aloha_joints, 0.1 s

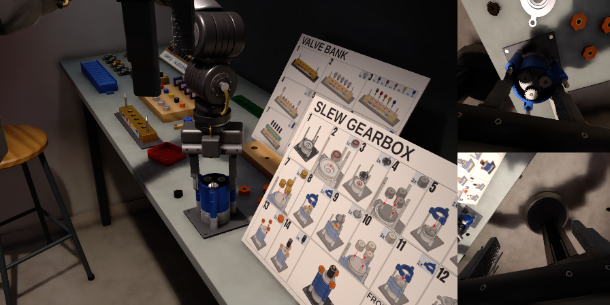R joints 141 6 -97 110 -68 47 -145, 366 -19 444, 0 0 -100, -25 -97 0, 110. L joints 98 53 -121 119 -66 -7 55, 422 362 86, 0 0 -100, 99 -15 0, 58. Torso joints 782. Camera 385 -447 567, 7 89 -46, 100 -9 -1
[1.719, 0.929, -2.112, 2.082, -1.158, -0.123, 0.955, 0.53, 2.467, 0.109, -1.686, 1.923, -1.181, 0.826, -2.528, 1.00, 0.782]

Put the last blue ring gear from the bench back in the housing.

[1.717, 0.929, -2.113, 2.082, -1.156, -0.125, 0.954, 0.63, 2.468, 0.109, -1.686, 1.922, -1.182, 0.827, -2.529, 1.00, 0.782]
